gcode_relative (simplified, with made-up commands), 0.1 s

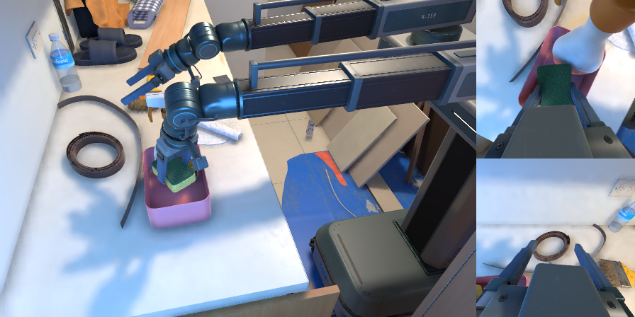R 945 -113 1113, 84 -11 -53, -12 -99 0, 80. L 859 101 1015, 17 -30 -94, -86 -52 0, 55. Camera 826 724 1610, -14 -72 -68, -98 20 0

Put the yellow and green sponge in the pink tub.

T1 G91 G1 X0.0 Y0.2 Z-4.7
T2 G91 G1 X0.1 Y0.1 Z-5.7 A0.0 B0.0 C0.0 S54.2
